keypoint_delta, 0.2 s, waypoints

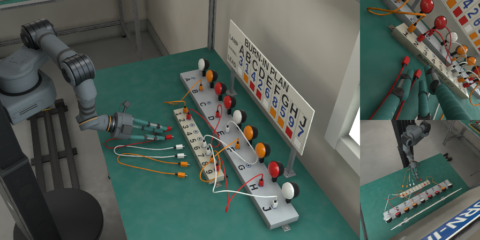R -93 1109 1120, 89 42 19, 41 -91 9, 30. Base. Camera 1945, -1 68 73, 100 2 0

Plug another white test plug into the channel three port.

R503501500 B500500500
